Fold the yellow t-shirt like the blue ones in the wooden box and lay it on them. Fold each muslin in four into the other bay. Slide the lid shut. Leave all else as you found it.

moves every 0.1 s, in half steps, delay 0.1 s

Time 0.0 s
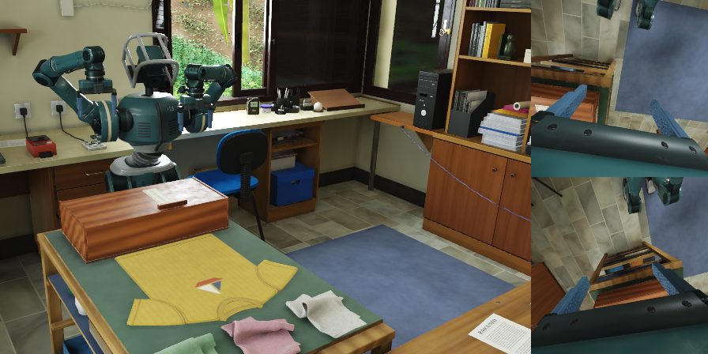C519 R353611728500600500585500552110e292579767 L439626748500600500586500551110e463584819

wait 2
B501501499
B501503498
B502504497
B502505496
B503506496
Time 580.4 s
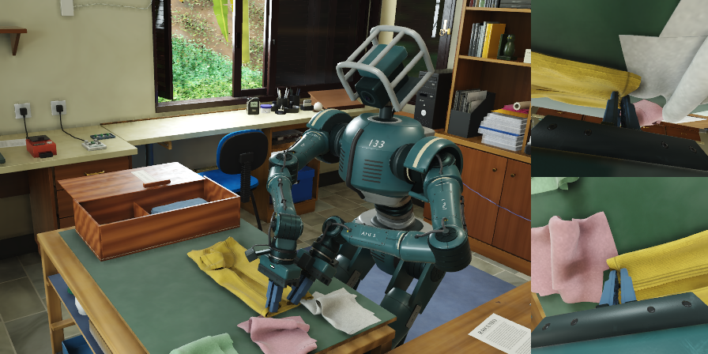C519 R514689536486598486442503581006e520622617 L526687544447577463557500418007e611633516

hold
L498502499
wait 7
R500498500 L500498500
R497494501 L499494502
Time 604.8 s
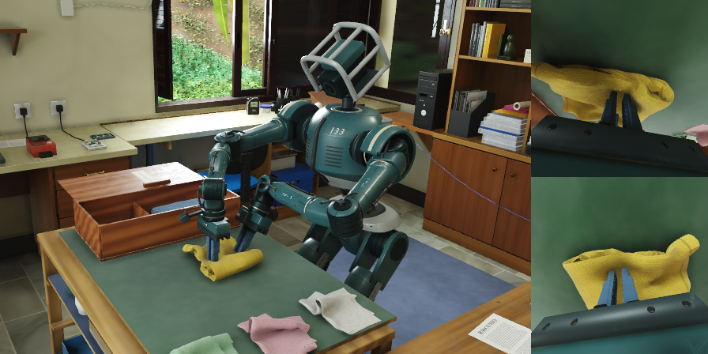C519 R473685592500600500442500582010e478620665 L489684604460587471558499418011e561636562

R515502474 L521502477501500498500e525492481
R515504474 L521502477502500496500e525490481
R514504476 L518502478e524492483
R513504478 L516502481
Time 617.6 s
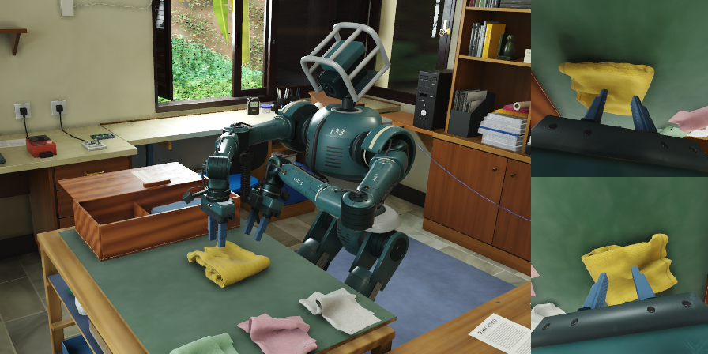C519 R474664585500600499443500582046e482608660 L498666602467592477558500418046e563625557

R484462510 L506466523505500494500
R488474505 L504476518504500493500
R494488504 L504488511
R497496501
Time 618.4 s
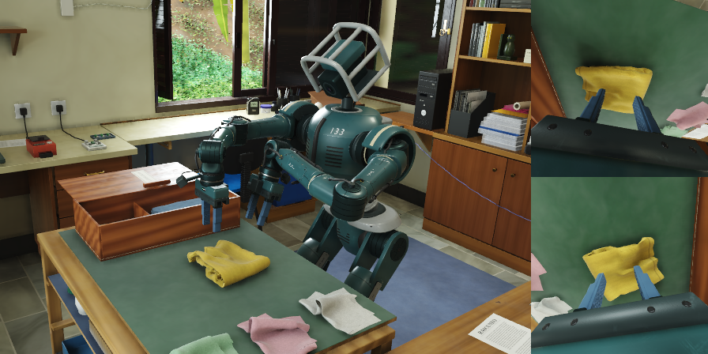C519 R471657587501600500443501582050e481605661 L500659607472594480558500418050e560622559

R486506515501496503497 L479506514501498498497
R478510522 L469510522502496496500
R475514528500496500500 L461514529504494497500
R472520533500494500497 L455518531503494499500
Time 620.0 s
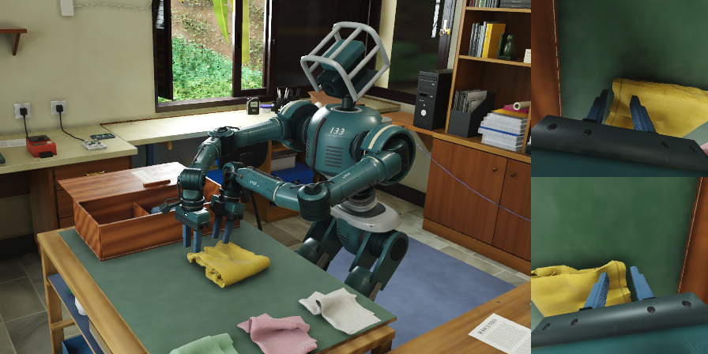C519 R455685603500600500432500573039e470620675 L473684620481597482569500427039e541634581

R501526498 L501522498
R501516498 L501512498
Re501494498 L501508498
hold
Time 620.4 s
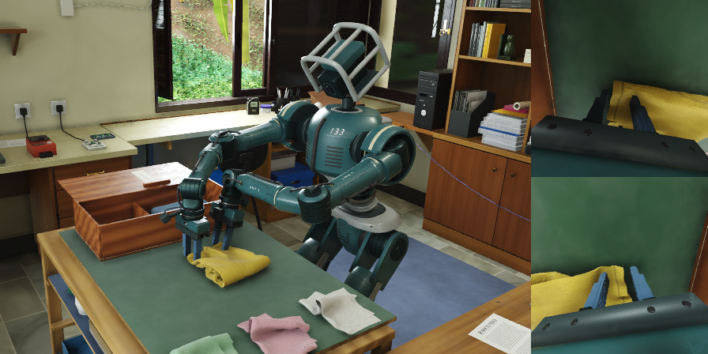C519 R455689602499600500432500573039e471621675 L473687620481596482569500427039e541634581

hold
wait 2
R500500500 L501504498
L501500498
hold
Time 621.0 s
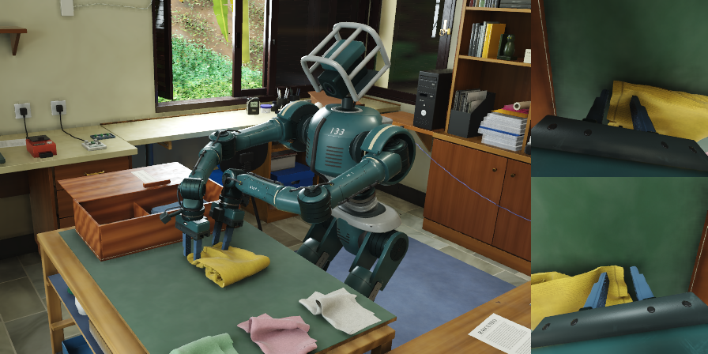C519 R455689602500600500432500573039e470621675 L473687620481597482569500427039e541634581

hold
hold
R501500498500498500492 L501502498500500500492
R502500496500498500484 L502502496500500500484
R504502496500500500500 L503502495
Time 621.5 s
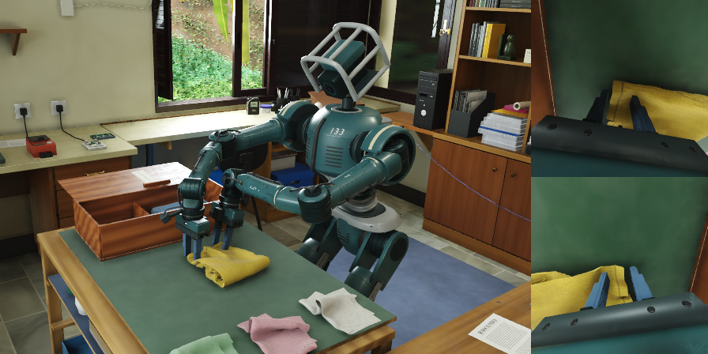C519 R456689602500600500431500573033e471621675 L473687620481597482569500427035e541634580

R504502496500500500487 L504502496502500501490
L504502496502500501490
R502500496500500500492 L504502496500500500490
R503502495500502500492 L504502497500500500496
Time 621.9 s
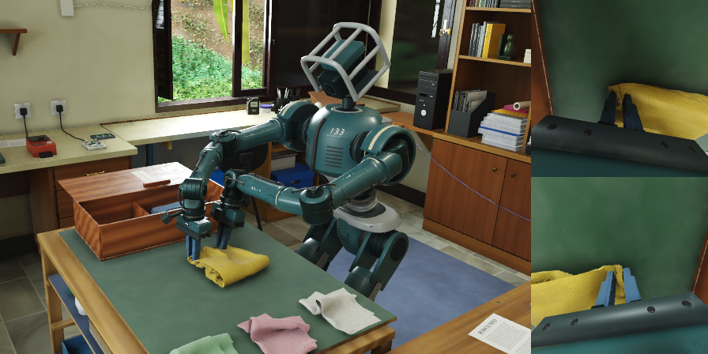C519 R456689601500600500431500572007e471621674 L474687619481597482569500427010e542634579

R504502496 L504502497500500500495
R504502497 L504502497
R502502496 L502502496
R502502496
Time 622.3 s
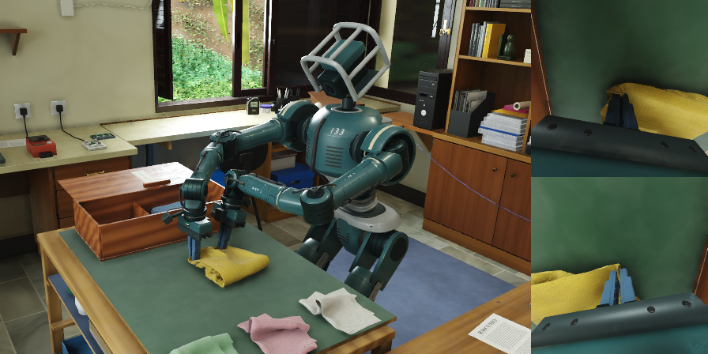C519 R457689601500600500432500573005e472621673 L475687618481596482568500427003e542634578

hold
hold
R500502500500498500495
hold
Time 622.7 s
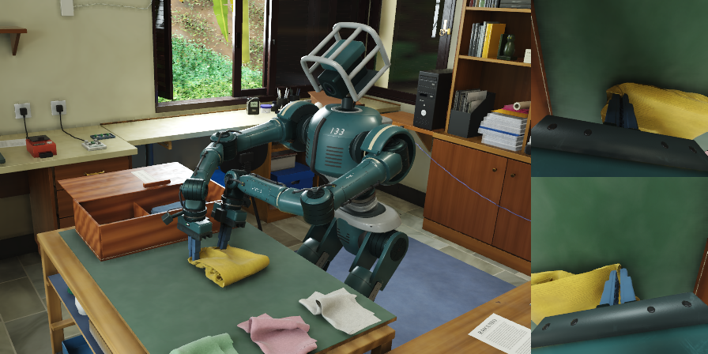C519 R457689600500600500431500573005e472621673 L475687618480596482568500427003e542634578

hold
L501502498
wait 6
R498500499 L501498498
R498496499 L503494499497500501500
R498492499 L503490499496500504500
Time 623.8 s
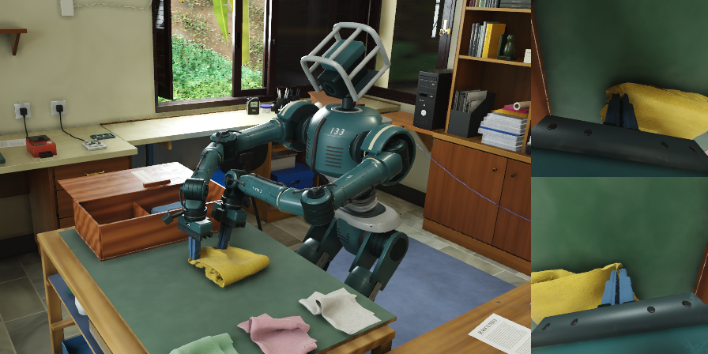C519 R457689600500600500431500572003e472621673 L475687618481596482569500427003e543634578

R501488498 L503490499496500504500
R501488498 L503490499496500504500
R501488498 L504490500496500504500
R501488498500502500500 L503488499496500504500
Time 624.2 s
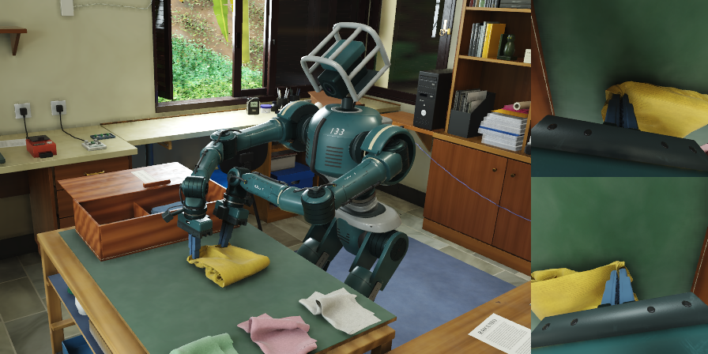C519 R457686600500600500431500573003e472619673 L476685618477595479569500427003e543633577

R501488498 L503488499496500504500
R501488498 L503490499496500504500
R501488498 L504490500496500503500
R501488498 L504488500496500503500
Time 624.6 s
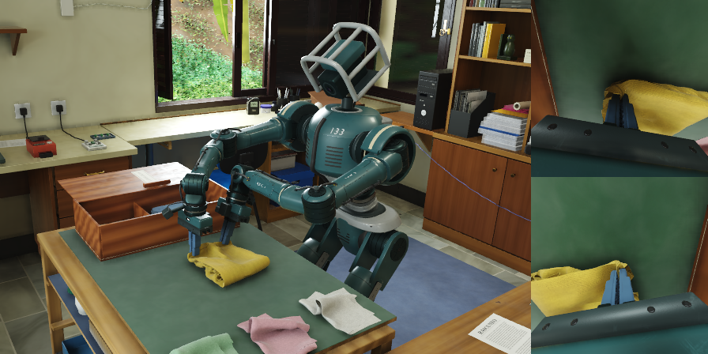C519 R458684600499600500432500573003e472618673 L477683618474594476569500427003e543632577

R501490498501500498500 L503488499496500504500
R501490498 L503490499496500504500
R499490497 L503492499496500503500
L503494499
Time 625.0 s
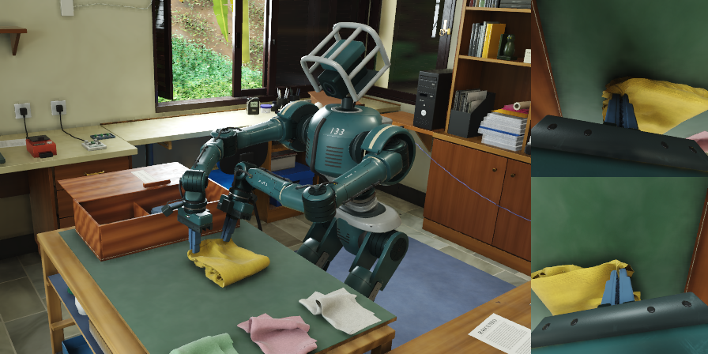C519 R458681599500600500432500573003e472617672 L477680617472592473569500427003e543631576

R501498498 L501498498499500502500
hold
hold
hold
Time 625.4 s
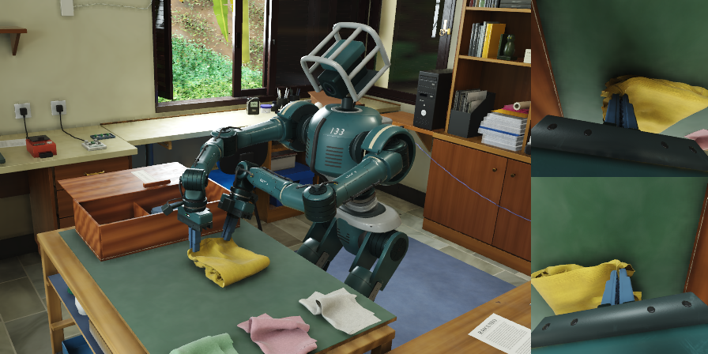C519 R458681599500600500432500573003e472617672 L478679617471592472569500427003e543631576

hold
R501498498 L503498499
R504496496 L504498497
R507494490500498500500 L507496495
R511494488 L508494493500498500500
R512492486500498500500 L510492494
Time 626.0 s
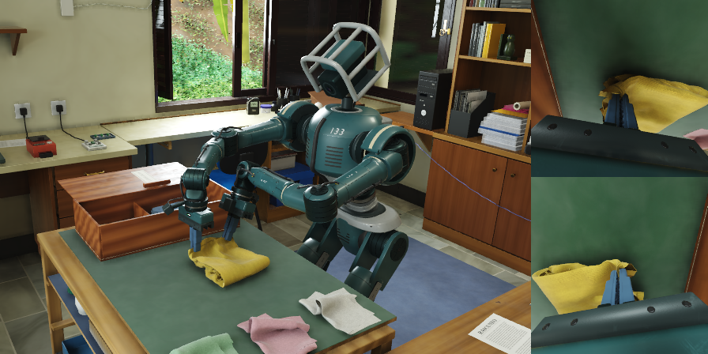C519 R459680597500600500431500573003e473617670 L479679616471592472569500428003e544631574

R514492485 L510492494500498500500
R515492483499498502500 L511494492
R515492483499496502500 L512494490500498500500
R513492484 L511494492
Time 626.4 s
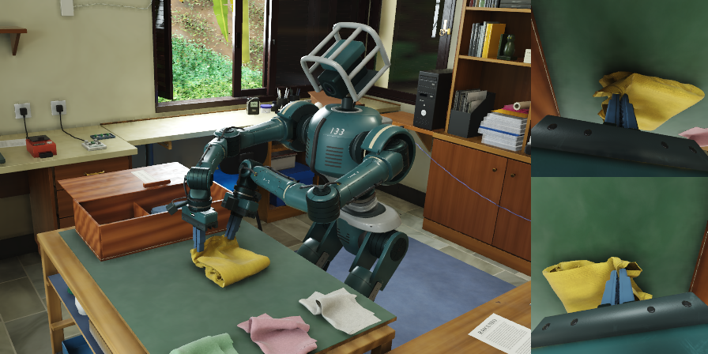C519 R462678594499600500430500571003e476616667 L481677615471592472570500429003e546630572

R511492488 L508494493498498499500
R510494489 L505496494
R506496492500498500500 L504496496
hold
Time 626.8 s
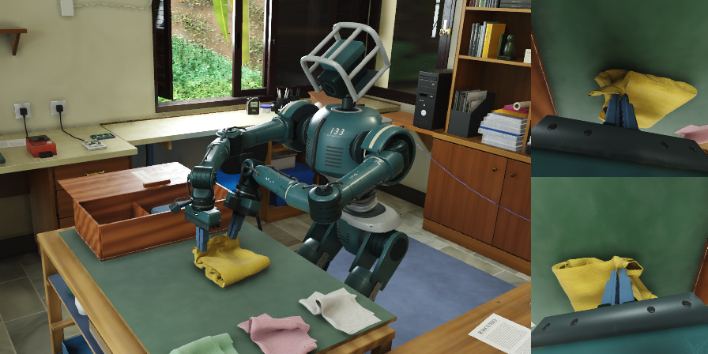C519 R464677591499600500429500571003e478615665 L483676613472591471571499429003e547630571

hold
hold
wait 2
R500502500 L498502504
R498504499500496500500 L495504506
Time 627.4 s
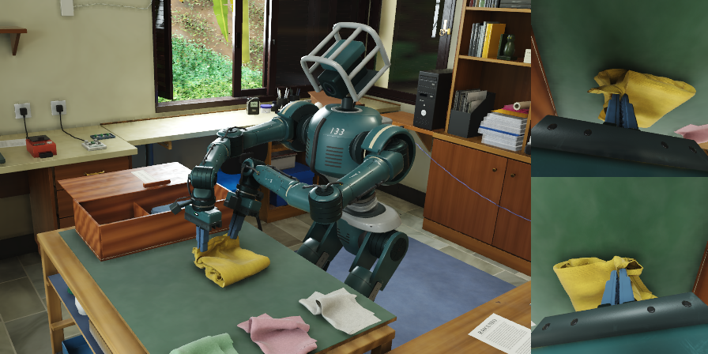C519 R464677591499600500429500570003e478615665 L483676613472591471571499429003e547630572

R496508498501494498500 L492508512502498501500
R496510498501492498500 L491510513
R499514497500492500500 L488514514
R496516498499492502500 L488516514499500502500e489500512
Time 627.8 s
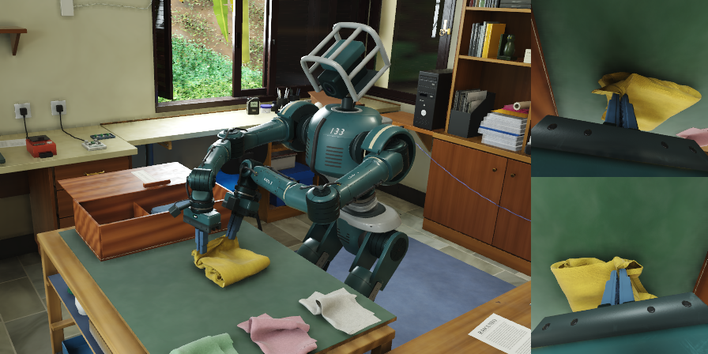C519 R464679591500600500425500566003e479617664 L481678616472592471571500430003e545631574

R495516497500492500500 L491518513
R495518497500492500500 L492518512
R496520498500492500500 L493520510
R496518498500494500500 L495520506
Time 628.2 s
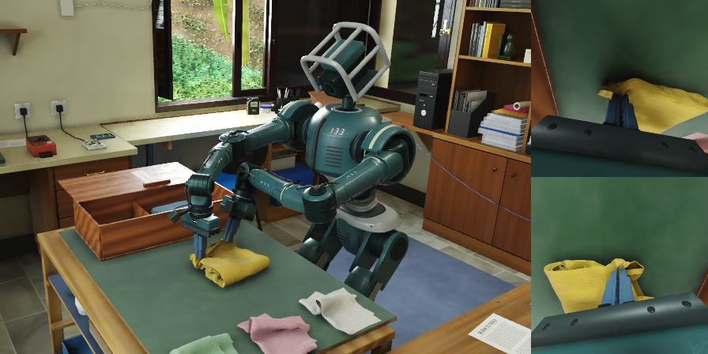C519 R463683590500600500421500562003e480619663 L479682618471591471571500430003e543632577

R496514498500496500500 L497516505
R496510498 L498510504
R498506499499498502500
hold
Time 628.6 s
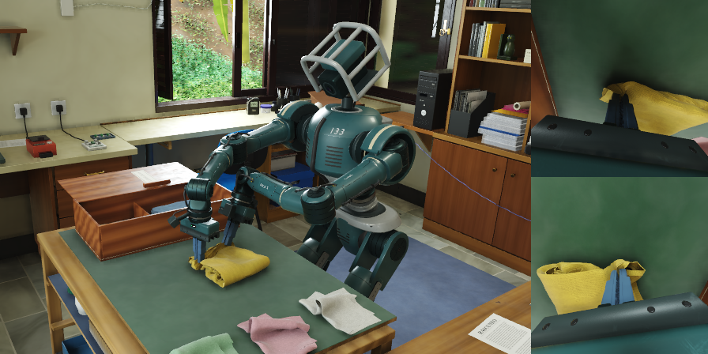C519 R462685590500600500420500560003e481620662 L478685619471591471571500430003e543633577

R500502500
hold
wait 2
R500500500501500498517 L500502500500500500517
hold
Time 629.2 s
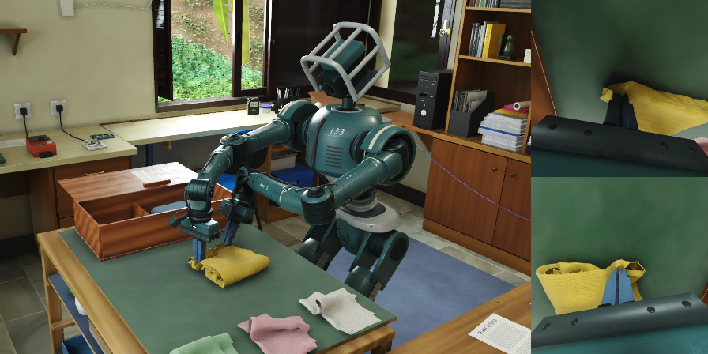C519 R462685590500600500420500560003e481620662 L478685619471591471571500430003e543634577

hold
hold
hold
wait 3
R499496502498500499503 L501494503499500497503
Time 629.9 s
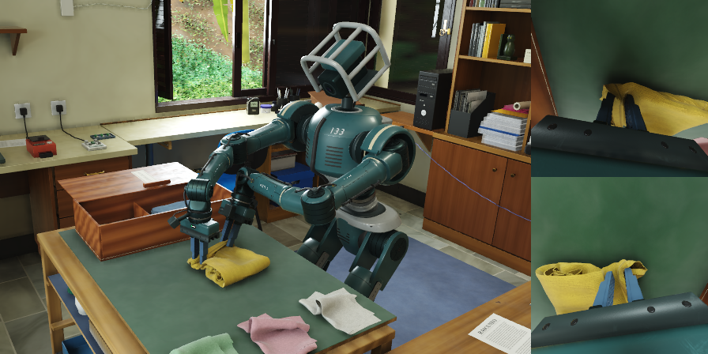C519 R462685590500600501420500560020e481620662 L478685619471591471571500430020e543634577

R496490503496500498508 L502490505500498496508
R494484504496500496500 L501484507498498495500
R494480504496500496507 L501480507496498494515
R495476506494500495500 L502476510496498494500
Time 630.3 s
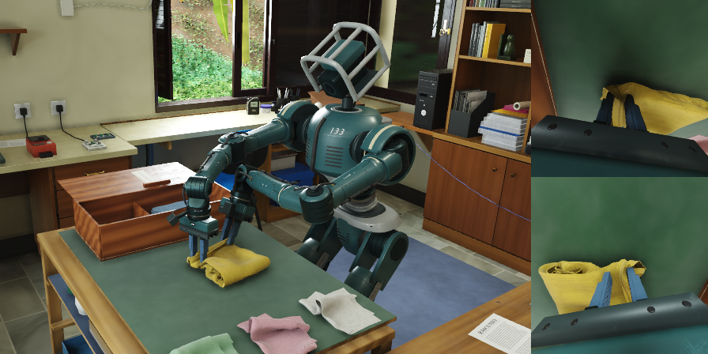C519 R462683591502600498420503560028e479620664 L478683620474592470572498430020e542633579

R492474507495500493506e483486516 L501474512497496492513
R493476505496500494500e489486512 L501476512497496492500
R496480504497500496503e490488506 L502478510496498494503
R496484503497500496500 L503482508
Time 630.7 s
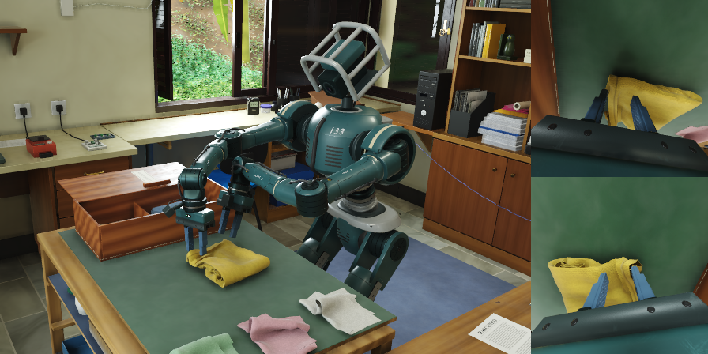C519 R460678592507600495420509560044e475616667 L479677623480592467573492432044e538629583

R496488503497500496500 L502488505499498497500
R497492501 L501494503
hold
hold
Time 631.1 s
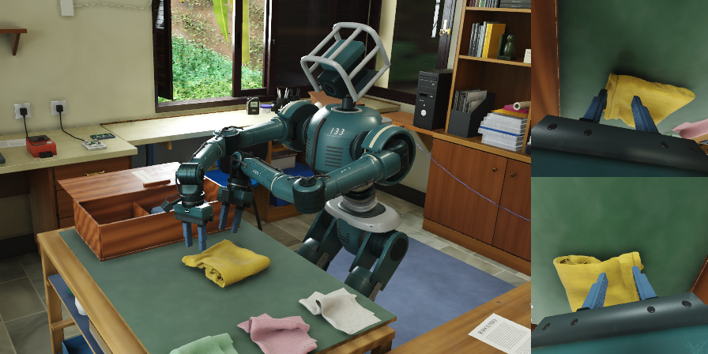C519 R460675592508599493420511560044e475616668 L479675624482592466574490433044e537629584

hold
R497504505500502500506 L497504501498502499504
R495508509500502500515 L494508499496502498510
R491512513499502497500 L491514500494502499500
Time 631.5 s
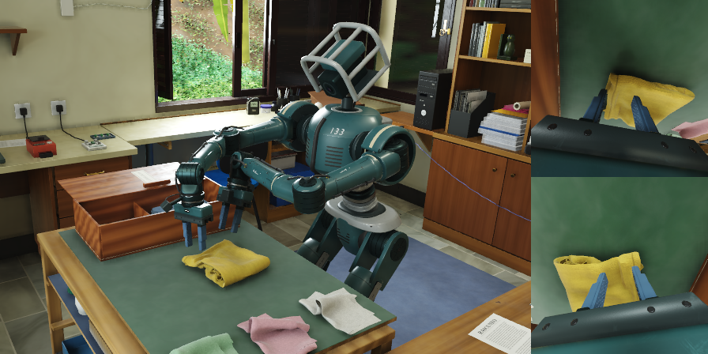C519 R459676593508599493421511560044e474616669 L479675624482592466573489432051e536629584

R490516515499504497520 L489518499492502498504
R490520515499504497500 L489522499495500497500
R495524511 L491524500495500497500
R496526507 L496524500496500498500
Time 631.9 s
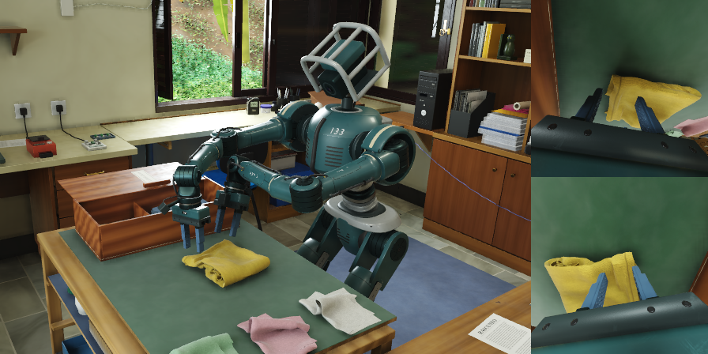C519 R457679596510599492422513562053e472619672 L477679624483591462572485433058e535630588

R498526504 L496522498498500499500
R497526501 L498520499498500499500
R498526499 L498518499
R498520499 L500514500
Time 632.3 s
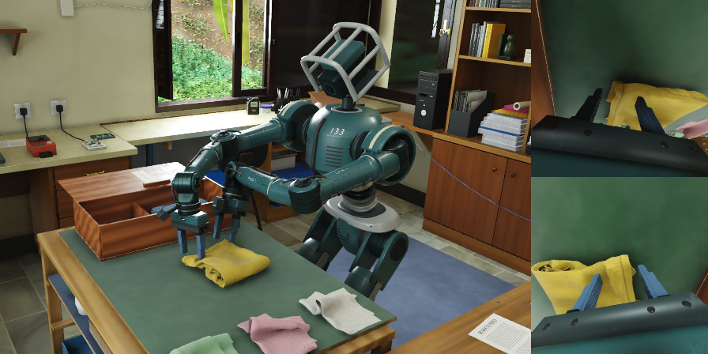C519 R457685596510599492422513562064e473622672 L476684623484590460572483433058e535632589

R498514499 L500510500
R500508500 L500506500
hold
hold
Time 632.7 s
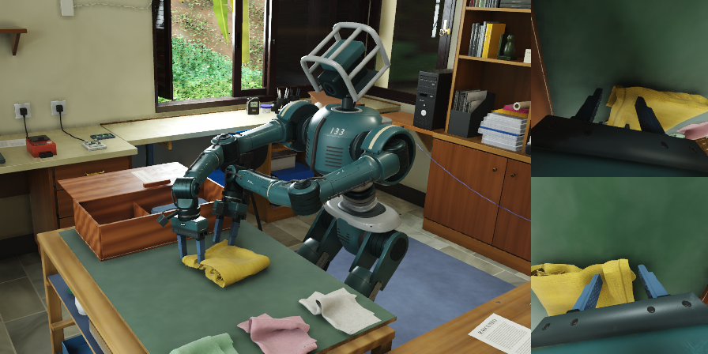C519 R457688596510599492422513562064e473623672 L476686623484590460572483433058e535632589

hold
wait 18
L499500497496502503500e498492499
L499500497493506505500
L499500497492508507500
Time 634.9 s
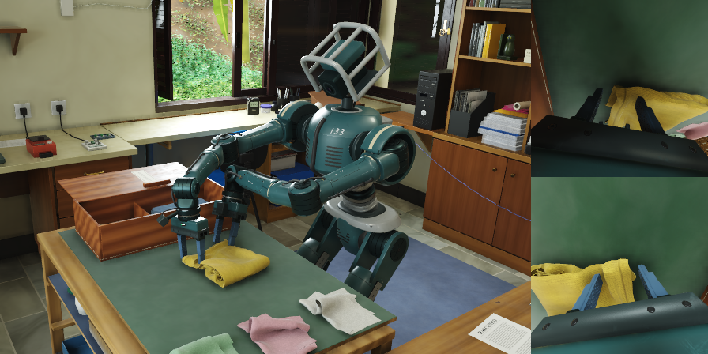C519 R457688596510599492422513562064e473623672 L476686623482589458572483432058e535631589

L499500497491508509500
L498500495491508509500
L499500497492508507500
L499500497496504504500
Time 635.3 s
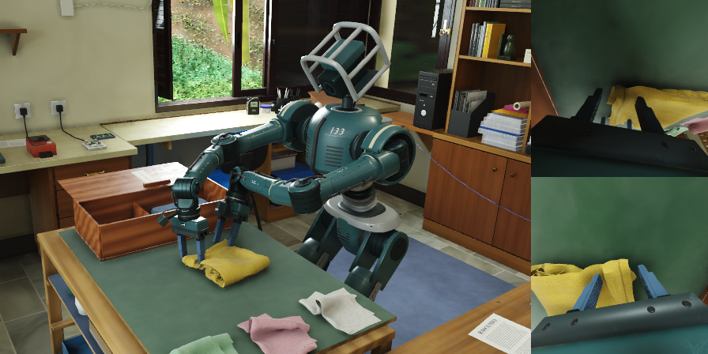C519 R457688596510599492422513562064e473623672 L475686622474585454569483429058e535631588

hold
hold
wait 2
L500502500
L500504500
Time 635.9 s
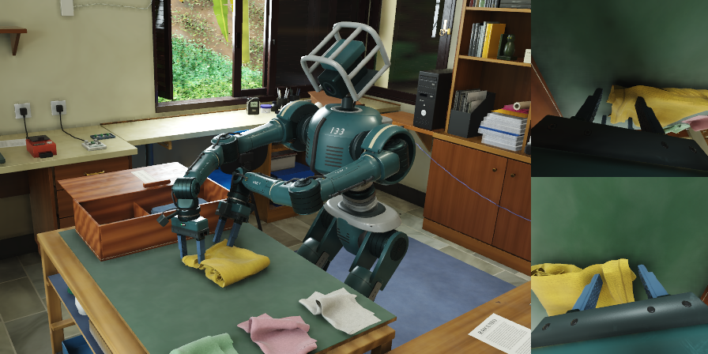C519 R457688596510599492422513562064e473623672 L475686622473584453568483429058e535631588

L500506500
L500506500
L500504500
L500504500
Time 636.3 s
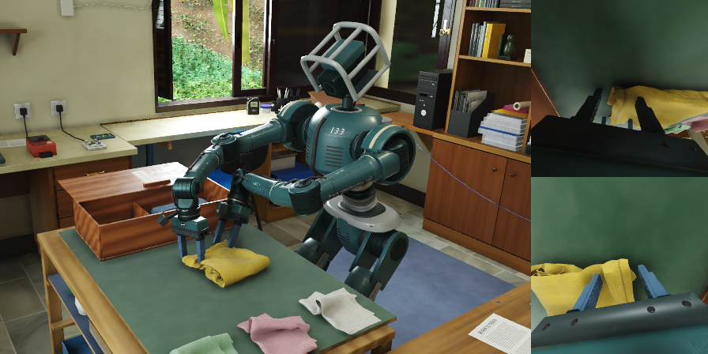C519 R457688596510599492422513562064e473623672 L475687622473584453568483429058e535632588

L500500500
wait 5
L499500502
R500502500
R500504500
R500506500
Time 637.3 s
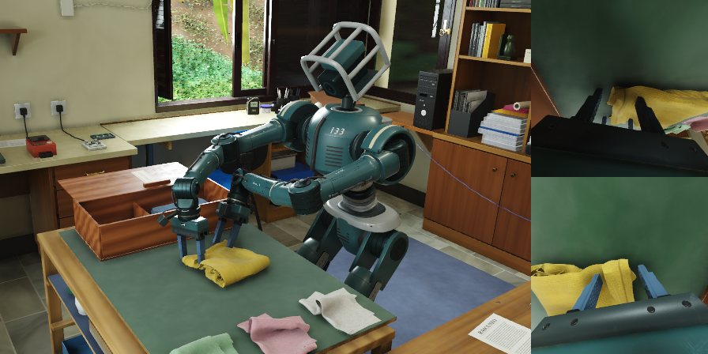C519 R457688596510599492422513562064e473623672 L475687622473584453568483429058e535632588

R500506500
R500506500
R500504500
R500504500
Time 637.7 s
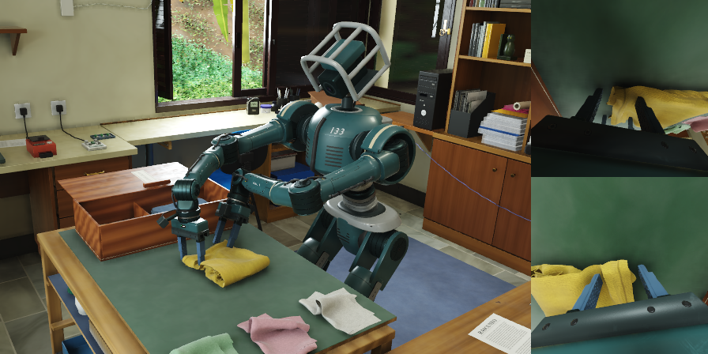C519 R457689596510599492422513562064e473623672 L475687622473584453568483429058e535632588

R500504500
R500504500
R500500500
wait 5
R501502498498500499495 L501500498498500499496
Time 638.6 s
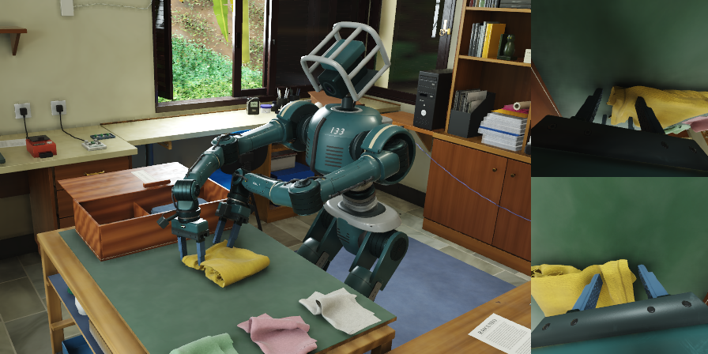C519 R457689596510599492422513562064e473624672 L475687622473584453568483429058e535632588

R504502496499500497490 L502500496498498499491
R506500496497500496500 L504500496496498498500
R505500494497500496493 L504500496496498498496
R505502494497500496500 L503500495496498498500
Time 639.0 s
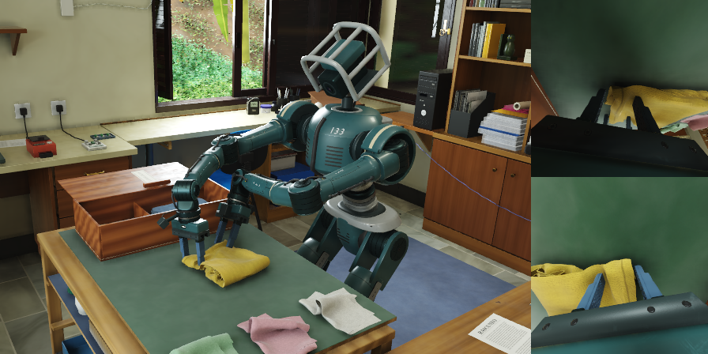C519 R458689596512599490423515562049e473624672 L476687622474584452568480430046e535632588

R507502495497500496495 L503500495496498498494
R507500495496500496500 L504502496496498496500
R505500494496502496495 L504500496496498496496
R505502494496500496500 L503500495495496497500
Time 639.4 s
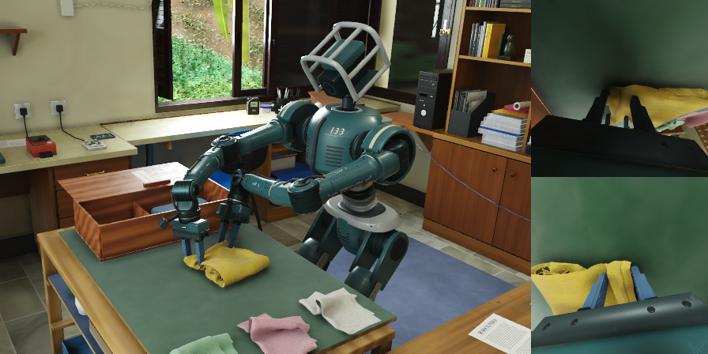C519 R459689594515598488423519561038e473625672 L477687621477583449569477431036e535632589

R505502494497500496494 L503500495495496497495
R507502495496500496500 L503502495496496496500
R508500493496500496494 L504500493496496496495
R508502493495500493500 L505500494496496496500
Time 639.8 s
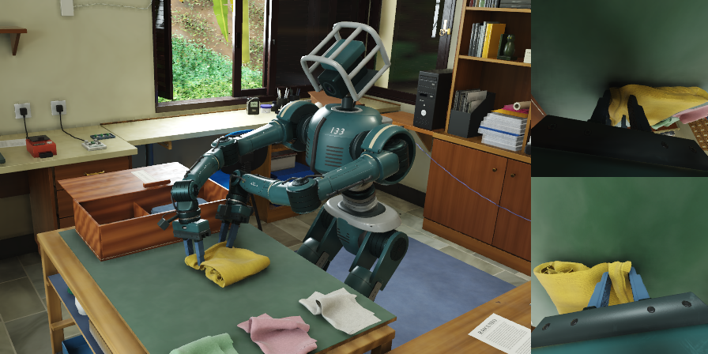C519 R460689593518597485424523561027e473625672 L477687619480581445570473434026e534631590

R505502494496500494500 L504500496496496496500
R502502496497500496500 L502500496496498498500
hold
hold
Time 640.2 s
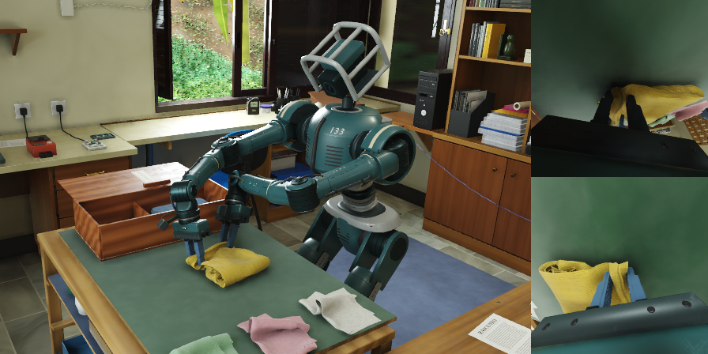C519 R461689593521596483425527560025e474626672 L478687619483580442571469437026e533631592

hold
hold
hold
L500502500
L501502498
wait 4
R504502497498500499493 L501502498500500500493
R504502497498500499490 L501502498500500500490
R502502496500500500490 L502502496500500500490
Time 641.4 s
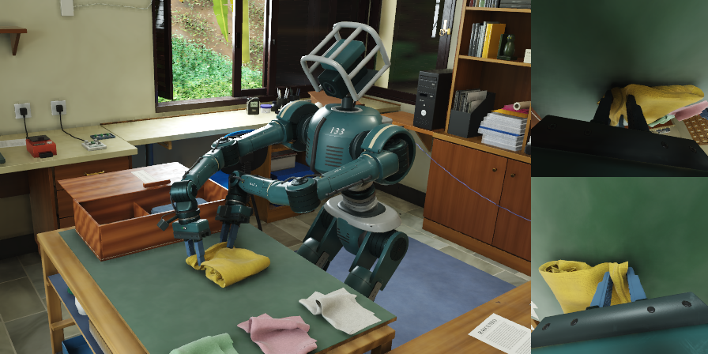C519 R461689592522596483425528560017e473626672 L478687618483580442571470437020e534632591

R501502498500500500492 L501500498500500500492
L502500496
R499504502
R500502500 L499502497
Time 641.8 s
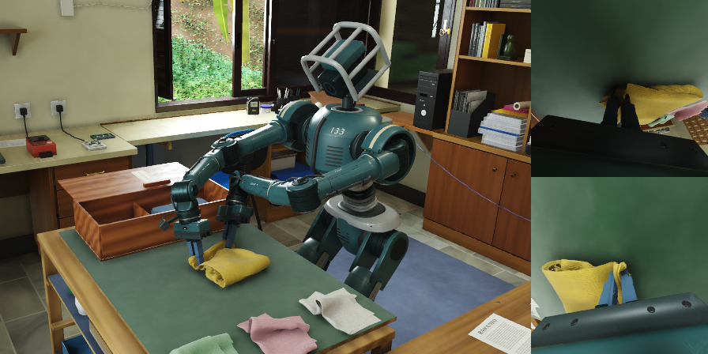C519 R462689592522596482425528560008e474626672 L479687618483580442571469437008e534631591

L500502496
hold
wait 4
R500502500502500501500 L501500498
R500498500 L501498498
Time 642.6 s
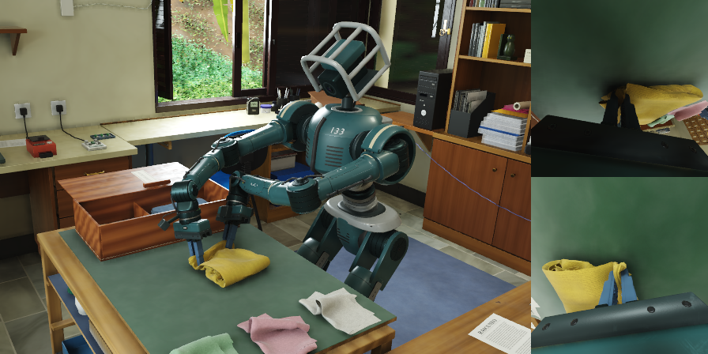C519 R462689592522596482425528560008e474626672 L479687617483580442571470437008e534631590

R500494500503500504500 L501494498502502501500
R500492500 L501490498504502502500
R500490500503500504500 L502490496504502502500
R500488500 L501490498502502501495
